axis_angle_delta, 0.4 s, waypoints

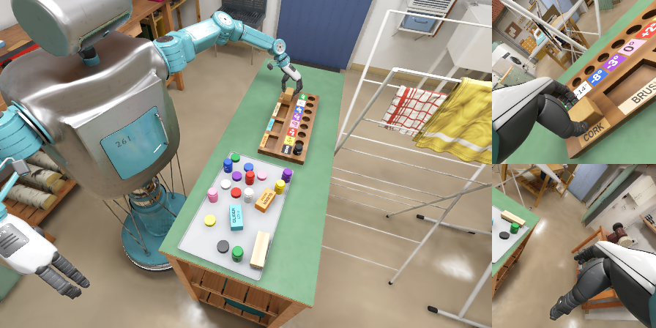R 369 -330 308, 0 0 -100, 100 0 0, 96, tips 15 -12 123, 21 106 124, 4 106 125. L 289 765 59, 0 -1 -100, -95 -30 0, 36, tips 16 -21 124, 24 -71 125, 6 -72 125. Base. Camera 710 -257 797, -34 53 -78, 81 58 4

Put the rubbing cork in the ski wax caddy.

right position: 0.0 0.0 0.0
left position: 0.0 0.0 -0.9; gripper: 2.1; thumb: 0.2 -2.2 -0.5; index: -0.2 1.2 -0.3; middle: 0.0 0.9 -0.3
base: 0.0 0.0 0.0
